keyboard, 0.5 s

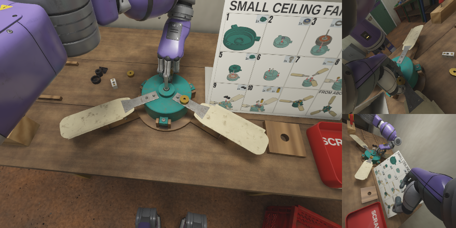R 440 146 163, 1 100 0, -60 0 80, 16, tips 17 25 106, 17 69 108, 6 44 74, -10 40 66. L -8 372 355, 0 100 0, 26 0 97, 29, tips 15 -25 124, 24 -69 125, 6 -69 125, -10 -40 66. Base. Head 6 61. Camera 469, 0 88 48, 100 0 0

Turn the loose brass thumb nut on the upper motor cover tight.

L> a1 f1 s1 q42 x1
